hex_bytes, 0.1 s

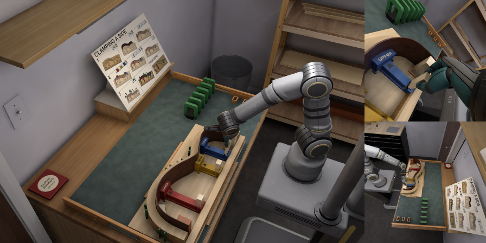R 192 993 906, -3 100 -9, 43 10 90, 9, tips 13 25 104, 13 55 105, 5 38 53. Base. Camera 1105, 0 69 72, 100 -1 0

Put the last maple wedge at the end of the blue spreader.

7FD7F681C7EC801802FFF800800800800800800800800800800800800
